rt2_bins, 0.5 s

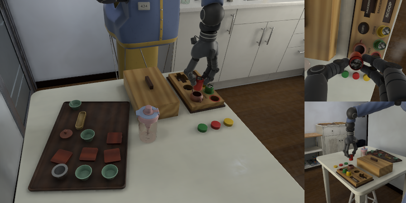R 737 -3 142, 0 0 -100, -8 100 0, 29, tips 0 -26 176, 15 27 178, -15 23 178. Camera 1389 -462 636, -73 29 -62, 34 94 3

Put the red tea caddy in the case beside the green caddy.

0 135 195 95 128 128 128 231 128 128 128 128 128 128 128 128 128
